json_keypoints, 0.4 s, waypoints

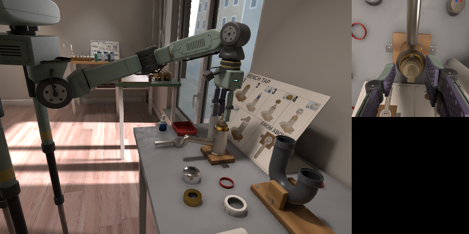R 797 -131 170, -1 -1 -100, -21 98 -1, 42. Base. Camera 546 -754 402, 14 92 -37, 99 -13 7
{"arm": {"points": [798.1, -130.4, 290.2, 803.5, -161.6, 170.4, 790.5, -101.4, 169.9]}, "base": [0.0, 0.0, 0.000]}

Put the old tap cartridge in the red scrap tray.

{"arm": {"points": [803.2, -129.9, 273.6, 804.9, -140.3, 153.6, 801.3, -119.0, 153.7]}, "base": [-0.2, 0.1, 0.000]}
